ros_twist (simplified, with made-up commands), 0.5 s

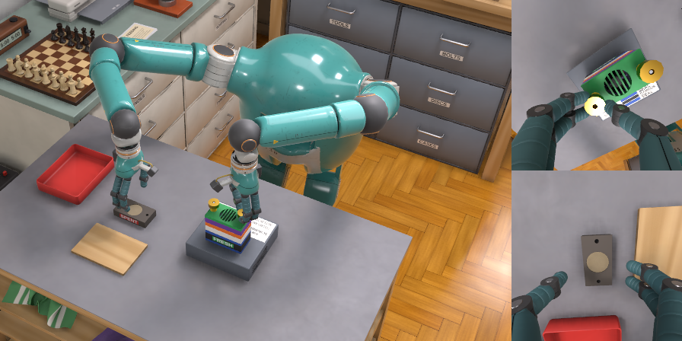R 515 -310 80, 0 0 -100, 99 -14 0, 78, tips 0 -48 145, 12 47 147, -12 47 147. L 557 6 172, 0 1 -100, -70 -71 0, 17, tips 0 17 145, 12 -17 146, -12 -16 146. Base. Camera 1637 357 1366, -70 -21 -68, -32 95 3

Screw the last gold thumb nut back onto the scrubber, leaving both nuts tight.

right_twist: {linear: {x: 0.000, y: 0.000, z: 0.000}, angular: {x: 0.00, y: 0.00, z: 0.00}}
right_gripper: {position: 0.078}
right_thumb: {thumb_x: 0.000, thumb_y: 0.000, thumb_z: 0.000}
right_index: {index_x: 0.000, index_y: 0.000, index_z: 0.000}
right_middle: {middle_x: 0.000, middle_y: 0.000, middle_z: 0.000}
left_twist: {linear: {x: 0.001, y: 0.002, z: 0.000}, angular: {x: 0.00, y: 0.01, z: -2.08}}
left_gripper: {position: 0.002}
left_thumb: {thumb_x: 0.000, thumb_y: 0.000, thumb_z: 0.000}
left_index: {index_x: 0.000, index_y: 0.000, index_z: 0.000}
left_middle: {middle_x: 0.000, middle_y: 0.000, middle_z: 0.000}
cmd_vel: {linear: {x: 0.000, y: 0.000}, angular: {z: 0.000}}
